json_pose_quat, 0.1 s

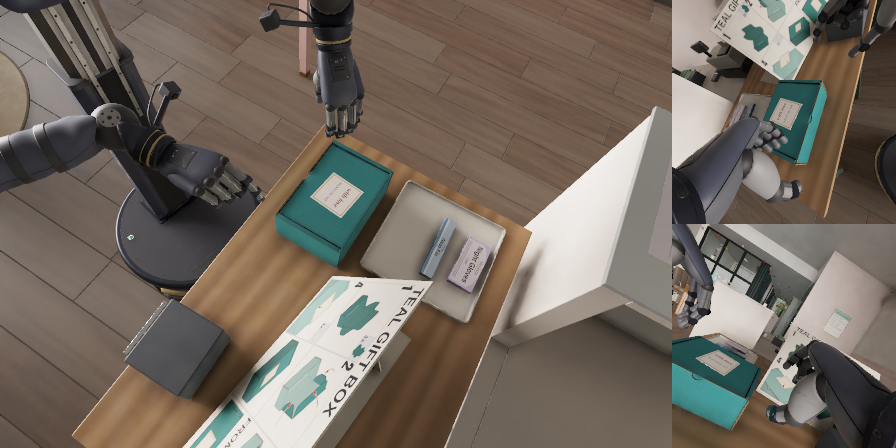R 465 -18 1022, 56 30 -77, 77 16 62, 40, tips 15 9 124, 15 84 126, 6 44 74, -10 40 66, -21 40 59. L 439 211 1023, -17 9 -98, -87 46 19, 60, tips 15 -9 124, 21 -84 125, 4 -84 125, -13 -84 122, -27 -87 109. Base. Camera 789 -203 1632, -25 37 -89, 73 68 8
{"right": {"position": [0.465, -0.018, 1.022], "rotation": [0.141, 0.570, 0.749, 0.306], "gripper": 0.040, "thumb": [0.015, 0.009, 0.124], "index": [0.015, 0.084, 0.126], "middle": [0.006, 0.044, 0.074], "ring": [-0.010, 0.040, 0.066], "little": [-0.021, 0.040, 0.059]}, "left": {"position": [0.439, 0.211, 1.023], "rotation": [0.051, 0.515, -0.852, -0.083], "gripper": 0.060, "thumb": [0.015, -0.009, 0.124], "index": [0.021, -0.084, 0.125], "middle": [0.004, -0.084, 0.125], "ring": [-0.013, -0.084, 0.122], "little": [-0.027, -0.087, 0.109]}, "base": [0.000, 0.000, 0.000]}

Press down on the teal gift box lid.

{"done": true}
